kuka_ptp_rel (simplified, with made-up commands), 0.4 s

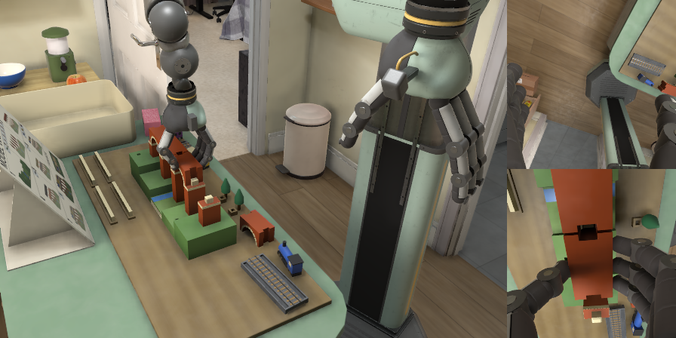R joints 88 56 -113 116 -68 -11 -12, 418 -286 159, -2 0 -100, -94 34 2, 38, tips 0 -29 144, 23 27 147, 0 27 146, -23 27 147. L joints 134 32 -131 95 -72 34 -126, 562 253 444, 0 0 -100, 0 -100 0, 126, tips 0 76 145, 23 -74 147, 0 -74 147, -23 -74 147. Torso joints 885. Base. Camera 1055 432 729, -66 -54 -53, -65 76 2

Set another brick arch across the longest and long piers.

R: GRIP(54.8)
R: SET_thumb({thumb_x 0.0, thumb_y -11.6, thumb_z 1.1})
R: SET_index({index_x 0.0, index_y 10.1, index_z 0.7})
R: SET_middle({middle_x 0.0, middle_y 10.1, middle_z 0.6})
R: SET_ring({ring_x 0.0, ring_y 10.2, ring_z 0.7})
L: PTP_REL {A1 0.02, A2 0.03, A3 0.01, A4 0.05, A5 0.00, A6 -0.01, A7 0.02}
